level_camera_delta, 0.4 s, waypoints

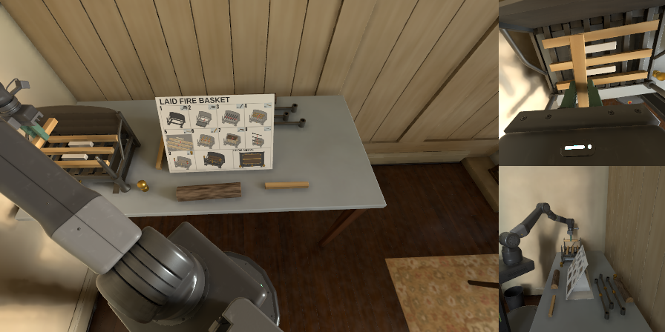R -709 602 521, 1 100 -1, 100 -1 -4, 19. Base. Camera 810, 0 83 55, 100 0 0

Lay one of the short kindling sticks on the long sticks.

R469514505501493501492 B500500500
